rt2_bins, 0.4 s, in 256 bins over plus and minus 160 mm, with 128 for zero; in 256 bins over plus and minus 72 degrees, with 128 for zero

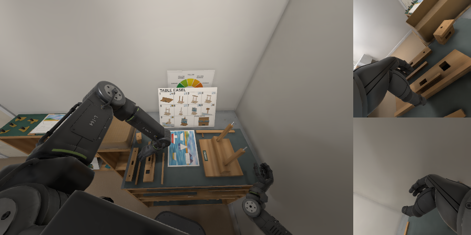R 469 -307 137, 93 29 21, 32 -94 -12, 36, tips 13 15 105, 18 64 105, 3 63 105, -11 64 102, -23 66 92. L 383 263 72, -6 -2 -100, 37 -93 0, 70, tips 13 2 104, 18 -80 105, 4 -81 105, -10 -81 102, -23 -82 89. Base. Head 17 46. Camera 130 23 722, 66 20 -72, 29 -96 0

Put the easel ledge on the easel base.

0 128 128 128 128 128 128 142 128 128 128 128 128 128 128 128 128 128 128 128 128 128 128 128 128 123 128 128 127 33 128 128 128 128 128 128 128 128 128 128 128 128 128 128 128 128 128 128 128 128
